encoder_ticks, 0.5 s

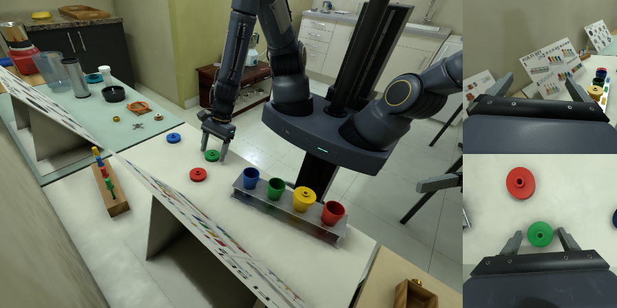R joints -18 43 -33 127 -42 -8 31, 412 -229 820, 31 3 -95, 9 -100 0, 75. L joints 51 16 -2 120 83 76 8, 435 340 1078, 82 -57 -7, -56 -75 -35, 110. Torso joints 532. Base. Camera 830 218 1329, -58 -50 -64, -68 73 5
1842,2543,1674,3498,1566,1955,2405,75,2623,2230,2028,3408,2996,2909,2142,110,532,0,0,2048

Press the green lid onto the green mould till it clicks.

1840,2551,1670,3498,1570,1947,2405,21,2623,2230,2028,3408,2996,2910,2142,110,532,0,0,2048
